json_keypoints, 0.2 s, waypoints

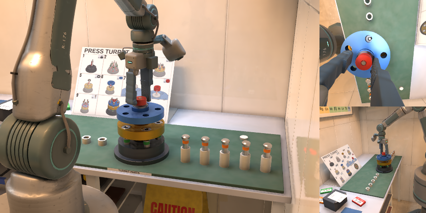R 500 66 193, 1 0 -100, 99 -13 1, 52. Base. Camera -405 -563 556, 80 50 -34, 53 -85 -1
{"arm": {"points": [499.6, 65.9, 313.4, 464.7, 70.1, 193.2, 535.8, 61.0, 193.6]}, "base": [0.0, 0.0, 0.000]}

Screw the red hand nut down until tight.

{"arm": {"points": [498.5, 76.7, 313.4, 466.2, 62.6, 193.2, 532.1, 90.8, 193.6]}, "base": [0.3, -0.2, 0.000]}
